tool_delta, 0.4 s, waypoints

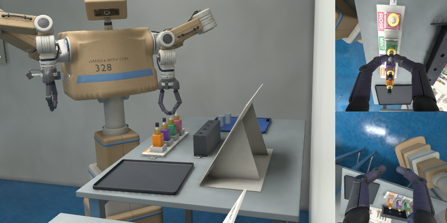R -458 286 1503, 0 100 0, -4 0 100, 23, tips 0 -20 146, 0 20 146. L -8 368 1679, 0 100 0, 97 0 -25, 8, tips 0 13 146, 0 -12 146. Base. Camera 1357, -1 21 98, 100 5 0

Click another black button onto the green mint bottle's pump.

R500500500500500500499i500500500 L502500501500500500492t500484493i500523489 B500500500
